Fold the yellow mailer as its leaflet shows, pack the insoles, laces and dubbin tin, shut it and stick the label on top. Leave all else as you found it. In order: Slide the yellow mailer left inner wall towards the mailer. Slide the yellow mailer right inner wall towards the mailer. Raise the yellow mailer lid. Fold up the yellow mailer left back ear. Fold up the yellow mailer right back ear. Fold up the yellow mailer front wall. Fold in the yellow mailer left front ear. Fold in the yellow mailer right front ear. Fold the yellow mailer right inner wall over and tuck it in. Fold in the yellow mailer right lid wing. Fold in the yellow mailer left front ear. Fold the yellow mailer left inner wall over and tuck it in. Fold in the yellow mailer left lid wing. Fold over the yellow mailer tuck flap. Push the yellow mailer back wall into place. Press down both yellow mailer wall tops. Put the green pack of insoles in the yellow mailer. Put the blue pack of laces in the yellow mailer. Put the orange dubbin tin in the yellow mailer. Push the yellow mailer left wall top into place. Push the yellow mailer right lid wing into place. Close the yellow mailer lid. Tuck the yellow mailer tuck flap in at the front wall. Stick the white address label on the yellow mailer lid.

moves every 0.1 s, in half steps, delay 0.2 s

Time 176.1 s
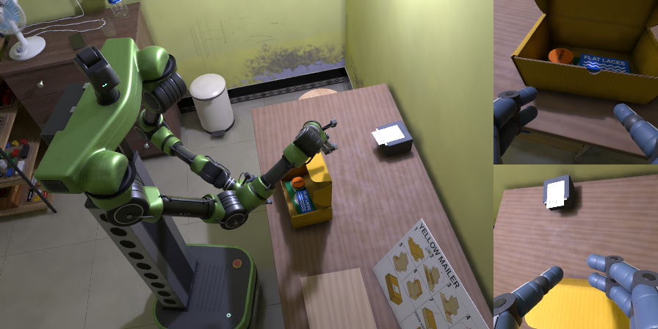C550 R525814524544583533531521407026t500478645i512521646m488521647e436811457 L459873517579557521525500403083t500551645i512450647m488450647e346820575

R503570505498504492500 L550532507
R479566496506506506500 L550518507499500498500
R465546487511504515500 L547508506
R471522484511500515500 L532500505
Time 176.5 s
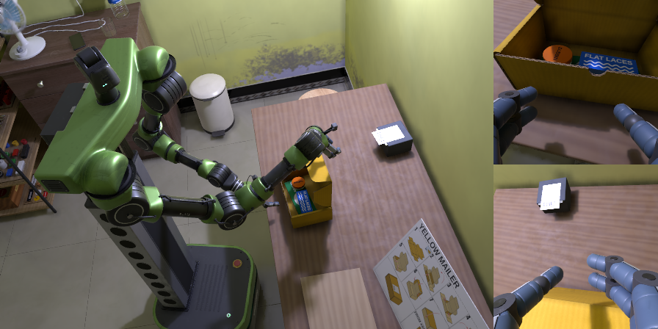C550 R527825525548582531532516407026t500478645i512521646m488521647e433813457 L468880519579557521525500403083t500551645i512450647m488450647e346825563

hold
R495502496502500503500
hold
R497498499
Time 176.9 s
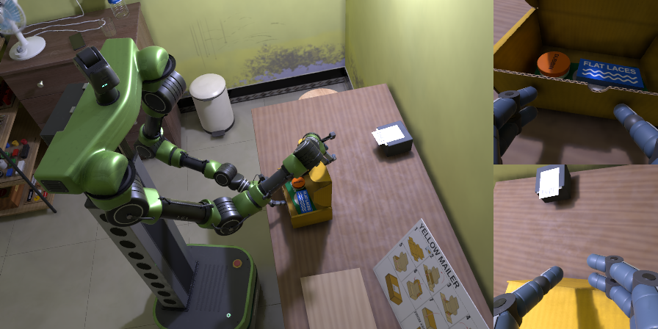C550 R524828523543584535531523408026t500478645i512521646m488521647e431816455 L472880519579557521525500403083t500551645i512450647m488450647e347827559

R497500499 L499500498
R496522497 L502500499
R495542498 L504500500
R474546494 L504498500
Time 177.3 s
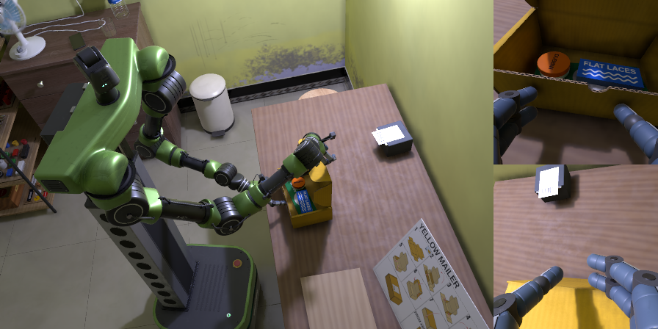C550 R524830523543584534530522407026t500478645i512521646m488521647e431816455 L472880520579557520525500403084t500551645i512450647m488450647e347827558

R451532491
R428522485
R415516483
R411522483
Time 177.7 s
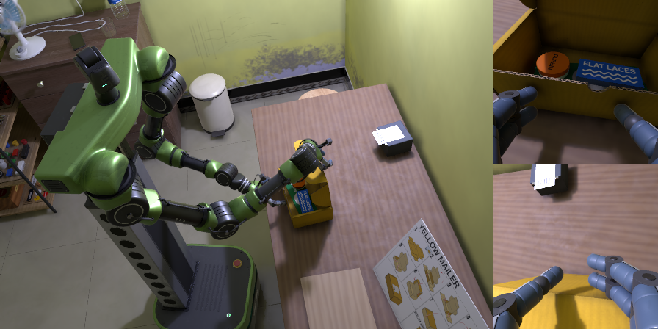C550 R515836521543584534530522407026t500478645i512521646m488521647e424821453 L473880520579557520525500403084t500551645i512450647m488450647e347827558

R412530482
R417540482
R421546485
R430550486
